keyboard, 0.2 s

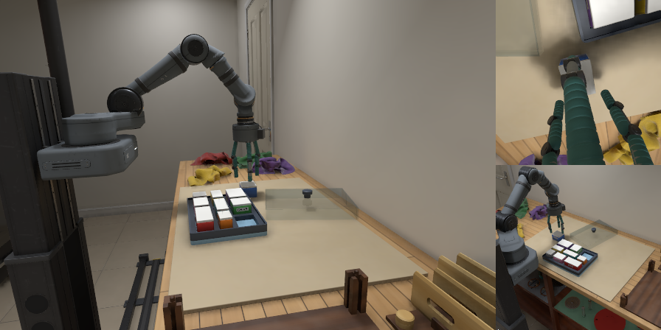R -10 304 1128, 1 100 0, -76 1 -65, 80. Base. Camera 396, -1 23 97, 100 3 0

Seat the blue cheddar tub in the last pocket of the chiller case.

> f14 w1
